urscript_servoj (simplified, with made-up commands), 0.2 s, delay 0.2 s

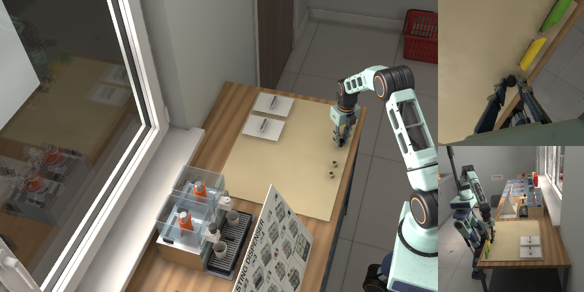R joints 55 56 0 82 0 42 -11, 356 -474 44, 0 0 -100, -70 -71 0, 26. Torso joints 416. Base. Camera 203 910 1583, 30 -59 -75, -93 -36 -8
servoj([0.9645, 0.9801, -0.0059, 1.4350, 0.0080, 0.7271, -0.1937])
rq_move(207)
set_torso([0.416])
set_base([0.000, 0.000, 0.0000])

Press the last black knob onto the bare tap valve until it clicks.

servoj([0.9503, 0.9215, -0.0062, 1.4610, 0.0074, 0.7598, -0.1881])
rq_move(255)
set_base([0.000, 0.000, 0.0001])
